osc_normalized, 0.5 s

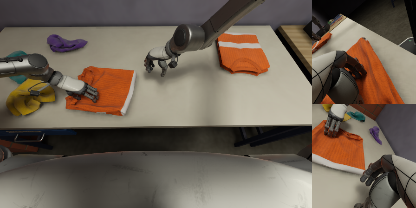R 542 0 953, 0 0 -100, 51 86 0, 48, tips 13 19 134, 25 83 135, 6 83 135, -12 84 131. L 454 356 846, 0 -4 -100, 6 100 -4, 71, tips 11 -5 134, 25 -92 135, 7 -92 135, -12 -93 131. Base. Head 0 62. Camera 120 2 1429, 47 0 -89, 0 -100 0

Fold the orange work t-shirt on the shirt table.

[0.000, 0.000, 0.000, 0.000, 0.000, 0.000, 0.06, 0.000, 0.000, 0.000, 0.000, 0.000, 0.000, 0.000, 0.000, 0.000, 0.000, 0.000, 0.000, 0.004, 0.038, 0.000, -0.011, -0.001, 0.000, -0.73, -0.007, 0.025, -0.001, 0.000, -0.023, 0.000, 0.000, -0.034, 0.000, 0.000, -0.023, 0.000, 0.000, 0.000, 0.000, 0.000, 0.000]
